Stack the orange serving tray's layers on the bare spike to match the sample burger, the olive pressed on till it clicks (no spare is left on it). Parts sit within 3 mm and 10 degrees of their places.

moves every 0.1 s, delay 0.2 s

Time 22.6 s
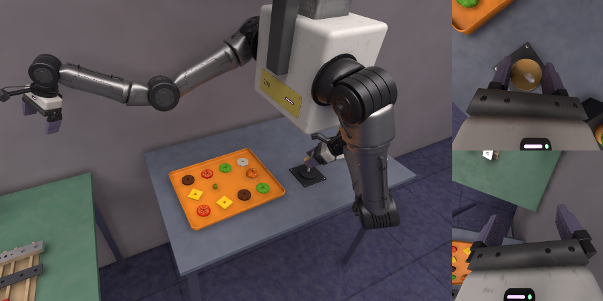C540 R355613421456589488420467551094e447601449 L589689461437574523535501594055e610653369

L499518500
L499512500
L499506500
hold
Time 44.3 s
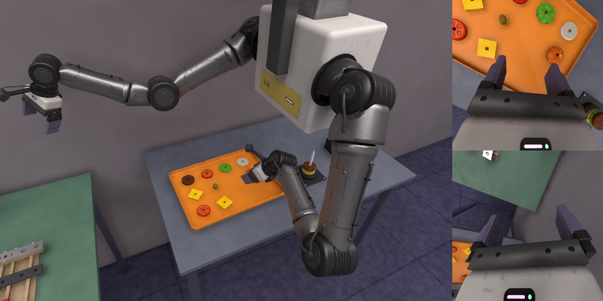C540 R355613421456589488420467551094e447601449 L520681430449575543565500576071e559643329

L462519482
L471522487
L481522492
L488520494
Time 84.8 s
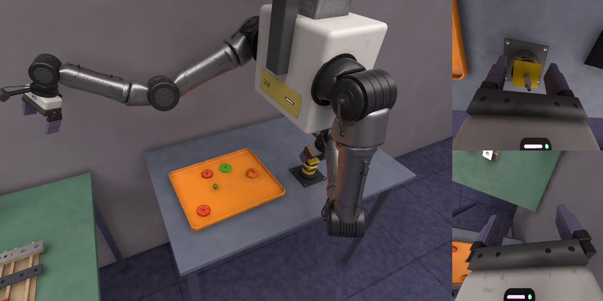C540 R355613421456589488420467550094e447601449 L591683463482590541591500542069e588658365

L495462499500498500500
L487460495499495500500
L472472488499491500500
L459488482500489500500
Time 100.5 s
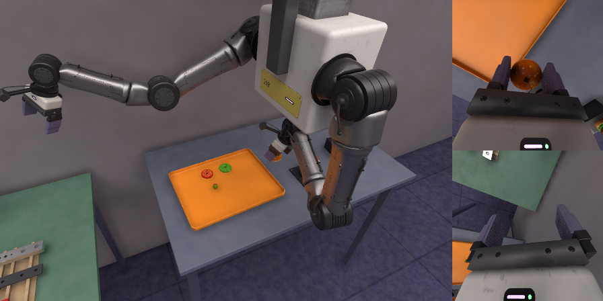C540 R355613421456589488420467550094e447601449 L554675461467591525562500579056e583659373

L555485503500512500500e524497501
L552491503500510500500
L547496502500507499500
L535501501500504499500
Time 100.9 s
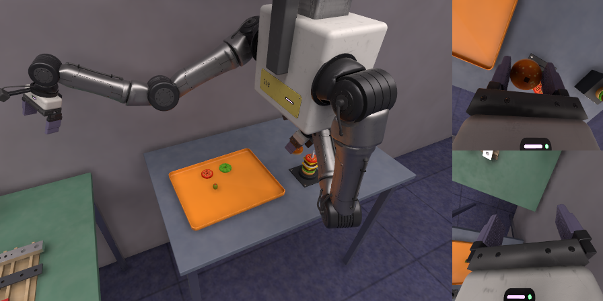C540 R355613421456589488420467550094e447601449 L573668462471591530573501568056e589659373

L525502501
L513502501
hold
hold
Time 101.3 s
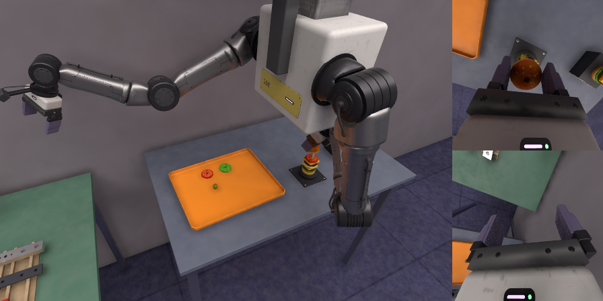C540 R355613421456589488420467550094e447601449 L589667463474591532578500563056e597657373

hold
hold
L500502499
L499505499499501500500
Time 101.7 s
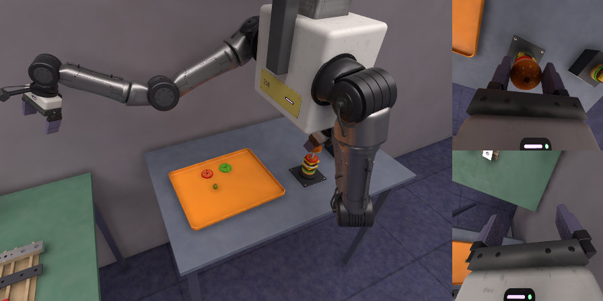C540 R355613421456589488420467551094e447601449 L590667463474591532578500563056e597657373

L499509500
L500511500
L501513500
L500514499
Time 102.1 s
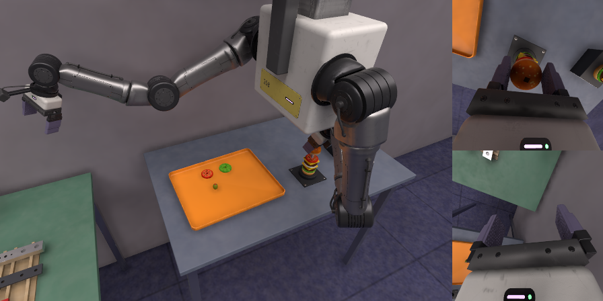C540 R355613421456589488420467550094e447601449 L590671463474591531578501562056e597657372

L500515500
L499515500
L499512500
L499509500
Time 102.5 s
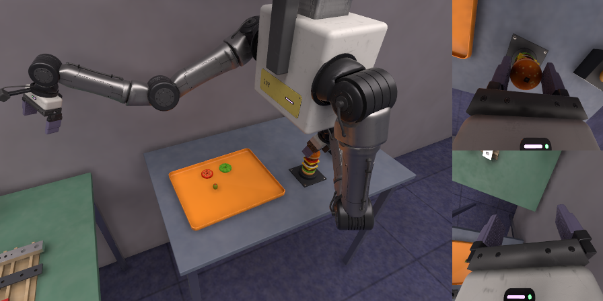C540 R355613421456589488420467550094e447601449 L590677463475591531578500562056e596657370

hold
hold
hold
L499500500500500500517
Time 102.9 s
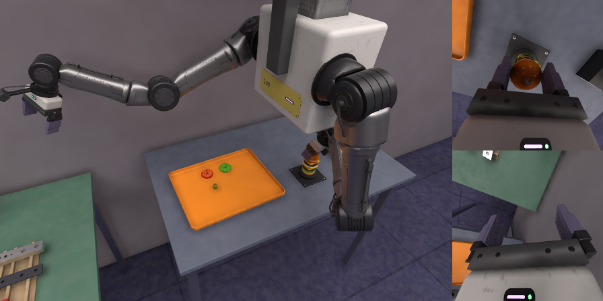C540 R355613421456589488420467550094e447601449 L590679463475591531578500562056e595657369

hold
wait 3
L500500500
hold
hold
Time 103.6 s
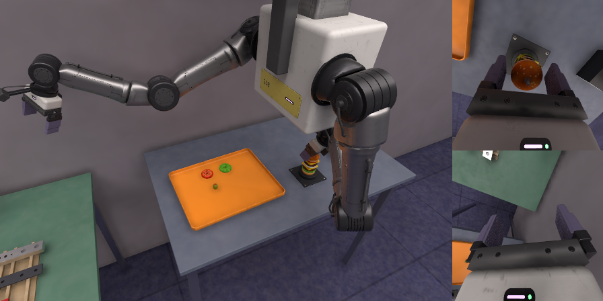C540 R355613421456589488420467551094e447601449 L590679463474591531578500562073e595657369

L500493500
L500480500
L493471499500499500500
L479469496500498501500
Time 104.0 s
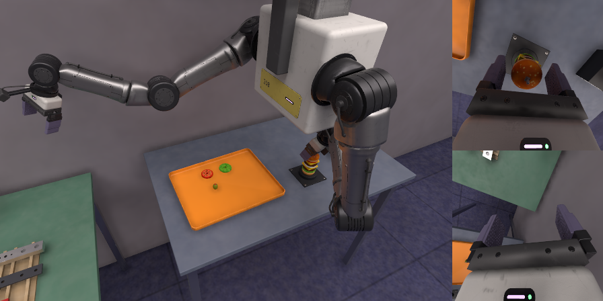C540 R355613421456589488420467551094e447601449 L590676463475591531578500562073e596657370

L464478492500497501500
L453491489500497500500
L448503488500496500500
L446508488500496501500
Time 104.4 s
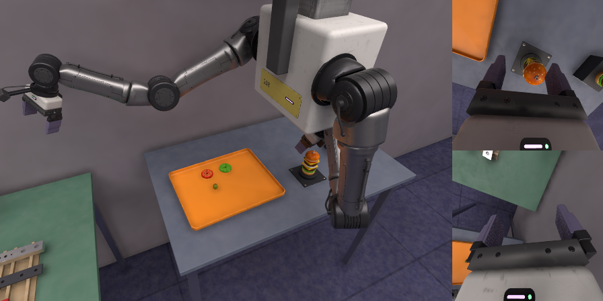C540 R355613421456589488420467551094e447601449 L577667460473591531576500565073e591658371

L447510488500496501500
L447510488501496500500e475500487
L447510488501495500500e476499488
L447511488500495500500e475498489
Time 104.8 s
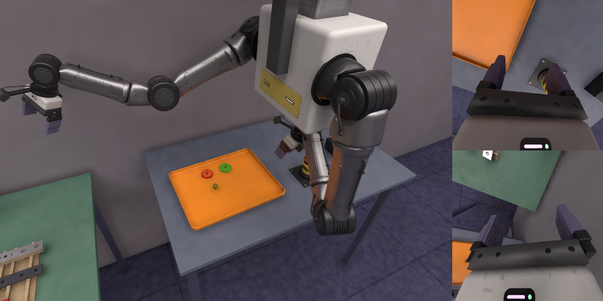C540 R355613421456589488420467551094e447601449 L558670455471591530573501569073e581659367

L447511488500495501500e474497490
L447511488500496501500e475497490
L448511488501496501500
L448510488501495500500
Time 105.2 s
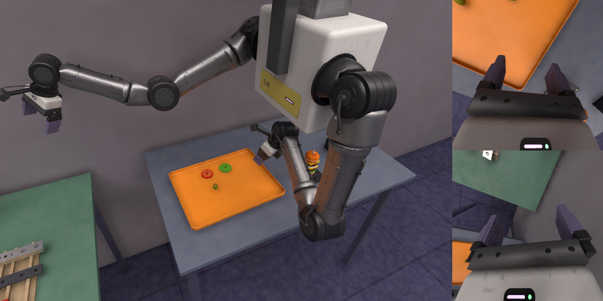C540 R355613421456589488420467551094e447601449 L534675449469591528568501574073e569658362

L448510488500495500500
L447511488500496500500e476494496
L448512488500496501500e478494496
L449513488500496501500e478494497
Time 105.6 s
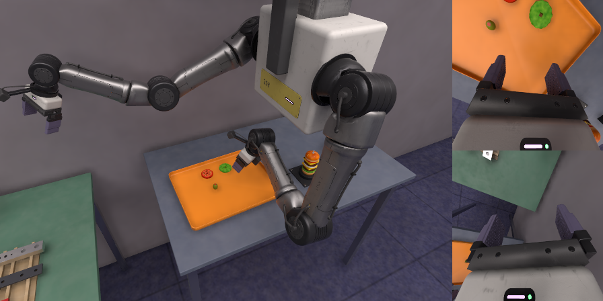C540 R355613421456589488420467551094e447601449 L512679445467591526563500578073e558656359

L455515489500497501500e480495498
L462518491501498500500e482495498
L472521493501498500500e480492494
L481521495e482492494
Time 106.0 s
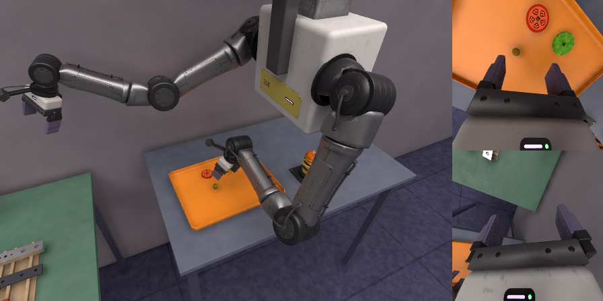C540 R355613421456589489420467551094e447601449 L493686440466590525559500581073e550653358

L488517497
L494513499
L498508500
hold
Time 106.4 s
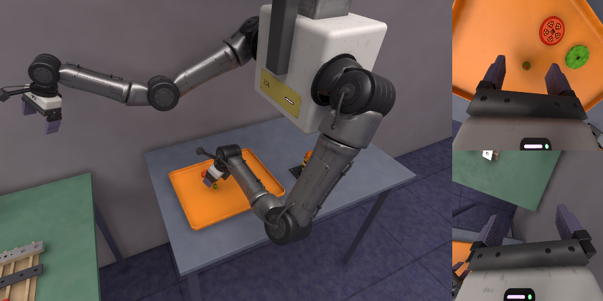C540 R355613421456589488420467550094e447601449 L487693438465590525558500581073e545651356

hold
L500500500
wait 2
L500507502499499500467
L500515503
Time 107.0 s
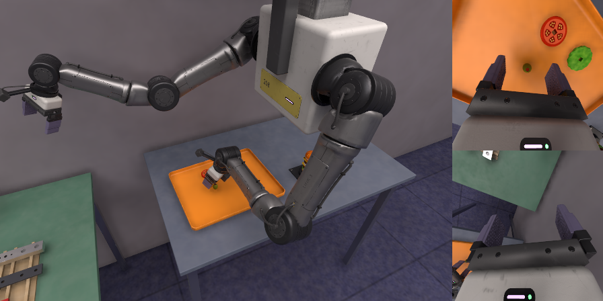C540 R355613421456589488420467550094e447601449 L487694438465590525558500581073e545651356

L501520503
L500519501
L500515500
L500510500
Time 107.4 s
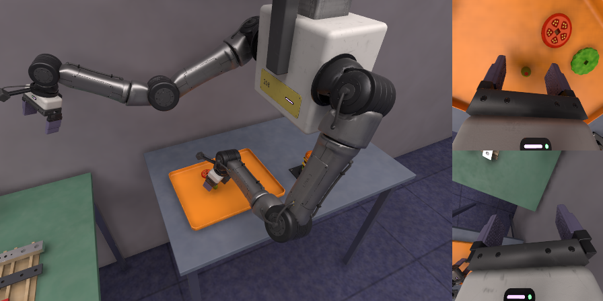C540 R355613421456589489420467551094e447601449 L487700439465591524558500582067e545652358

L500505500
L500502500
hold
hold
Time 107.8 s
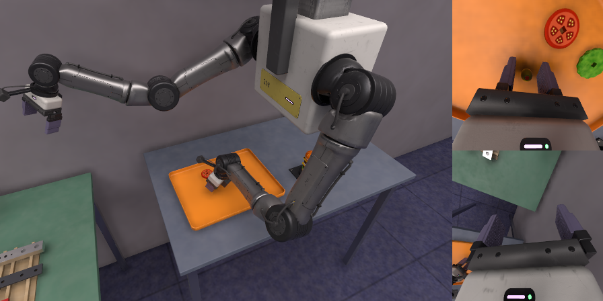C540 R355613421456589488420467550094e447601449 L487704440465590524558501582040e546652359

L500500500500500500460
hold
hold
hold
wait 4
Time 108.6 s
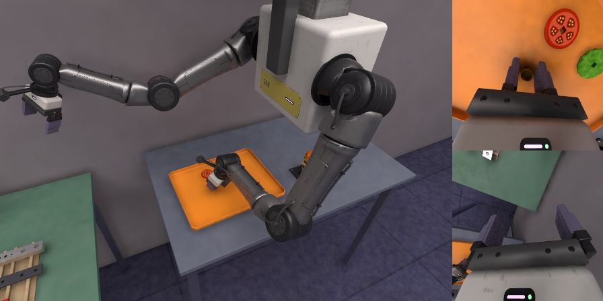C540 R355613421456589488420467551094e447601449 L487704440465590524558501582021e546652359

L501493500
L503481501
L510469502e502500496
L521464504e508502496
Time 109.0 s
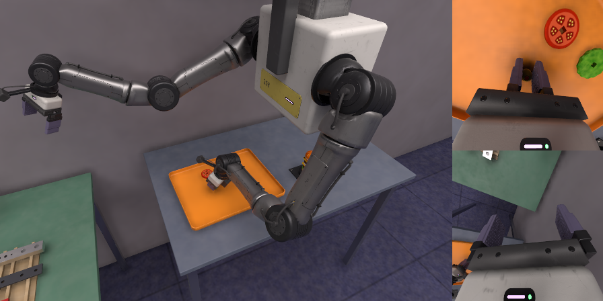C540 R355613421456589488420467550094e447601449 L487703440465591524558501582019e546652359

L534466507e514504498
L544474510e519506501
L550481511e524507503
L552483511e526508505
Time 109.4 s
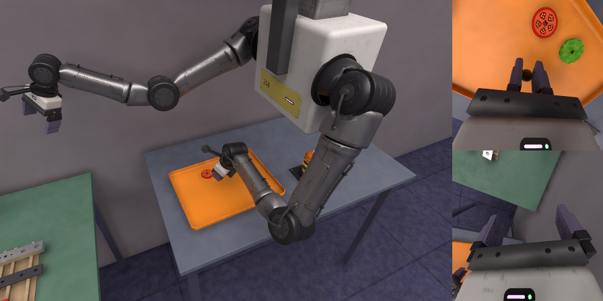C540 R355613421456589488420467550094e447601449 L495689441465590524558501582019e548653357

L552483511e527507506
L552484511500500499500e527507508
L552484511e527506509
L552484511e527506511
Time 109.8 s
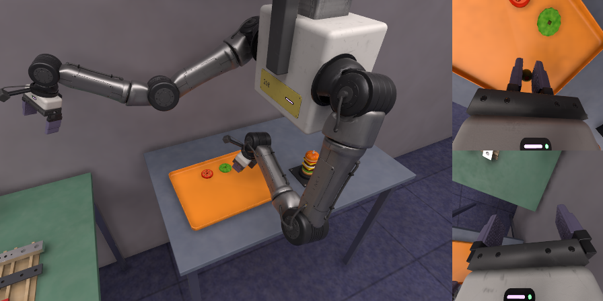C540 R355613421456589488420467550094e447601449 L518680446465590524558500582019e561656360

L552484511e528505512
L551484511e529505513
L551483511e529503514
L552483511e530502515
